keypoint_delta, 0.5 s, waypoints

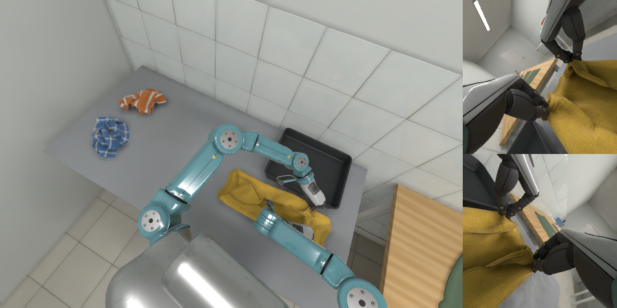R 316 814 95, 29 94 -16, 95 -30 -10, 0, tips 16 41 125, 22 54 126, 5 47 124. L 385 814 217, 28 95 -16, -58 30 76, 0, tips 16 -40 125, 22 -52 126, 4 -46 123. Base. Camera 1692, 6 88 47, 100 -7 0

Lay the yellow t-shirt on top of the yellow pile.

R516517492508498495507497496t504539478i497474486m501488493 L516516489507498498507497498t504461477i495530484m502509494 B500500500
